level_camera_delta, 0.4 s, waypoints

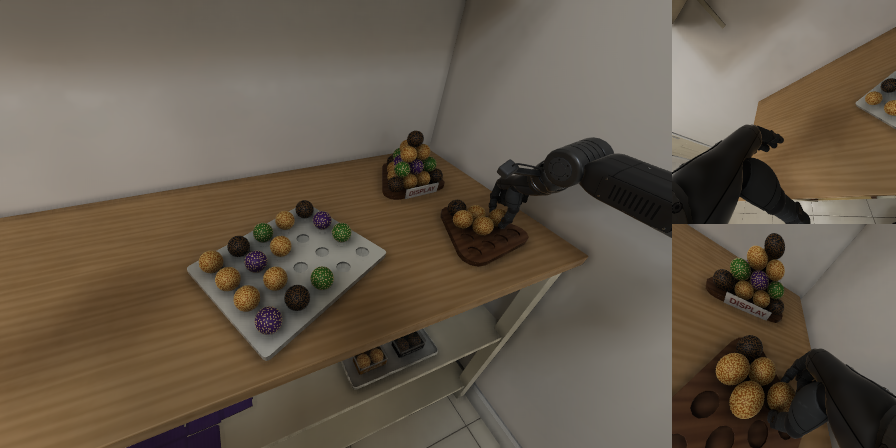R 403 408 545, 0 100 0, 1 0 100, 25, tips 15 18 125, 15 71 125, 7 45 63, -10 42 56, -22 42 51. L -340 209 97, 0 100 0, 68 0 -73, 96, tips 15 12 123, 21 -106 124, 4 -106 125, -13 -107 122, -28 -104 102. Base. Head -15 33. Camera 451, 2 63 77, 100 -3 0

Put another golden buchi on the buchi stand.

R497507500500500500503t500497500i500501500m500499500r500499501l500500500 L500500500500500500500 B500500500 E500500
